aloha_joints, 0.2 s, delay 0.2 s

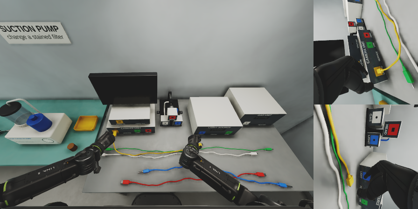R joints 1 30 -48 101 -40 -79 32, 412 -246 905, 15 -75 -64, 98 19 0, 19, tips 13 17 104, 13 62 106, 5 36 63, -8 34 56, -18 33 50. L joints 1 64 -52 120 -27 -42 26, 413 271 968, 58 45 -68, -61 79 0, 13, tips 13 -22 105, 12 -58 106, 5 -37 62, -8 -34 55, -18 -33 50. Torso joints 924. Base. Head 0 50. Camera 129 1 1590, 65 0 -76, 0 -100 0
[0.025, 1.114, -0.911, 2.103, -0.467, -0.740, 0.453, 0.16, 0.013, -0.022, 0.105, 0.012, -0.058, 0.106, 0.005, -0.037, 0.062, -0.008, -0.034, 0.055, -0.018, -0.033, 0.050, 0.025, 0.518, -0.844, 1.767, -0.691, -1.371, 0.554, 0.24, 0.013, 0.017, 0.104, 0.013, 0.062, 0.106, 0.005, 0.036, 0.063, -0.008, 0.034, 0.056, -0.018, 0.033, 0.050, 0.924, 0.000, 0.000, 0.000, -0.001, 0.869]

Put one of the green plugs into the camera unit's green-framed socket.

[0.017, 0.917, -0.904, 2.073, -0.514, -1.108, 0.499, 0.16, 0.013, -0.022, 0.105, 0.012, -0.058, 0.106, 0.005, -0.037, 0.062, -0.008, -0.034, 0.055, -0.018, -0.033, 0.049, 0.025, 0.519, -0.844, 1.769, -0.691, -1.372, 0.554, 0.24, 0.013, 0.017, 0.104, 0.012, 0.061, 0.106, 0.005, 0.037, 0.063, -0.009, 0.034, 0.055, -0.017, 0.033, 0.050, 0.923, 0.000, 0.000, 0.000, 0.000, 0.869]
